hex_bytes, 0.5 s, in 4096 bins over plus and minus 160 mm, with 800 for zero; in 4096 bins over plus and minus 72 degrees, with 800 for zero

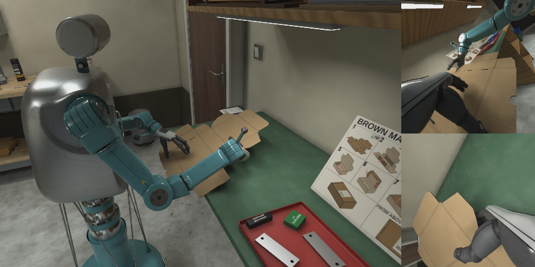R 121 561 985, -18 5 98, 61 79 7, 50, tips 15 14 124, 21 79 125, 4 80 125. L -141 635 1047, 36 92 -17, -83 40 39, 96, tips 16 13 123, 21 -106 124, 5 -106 126. Base. Camera 1496, -2 46 89, 100 5 0

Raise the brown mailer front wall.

7FA80787F8008008007948008008008008008008008008007A16216B07FF73792A000800800800800800800800800800800800800
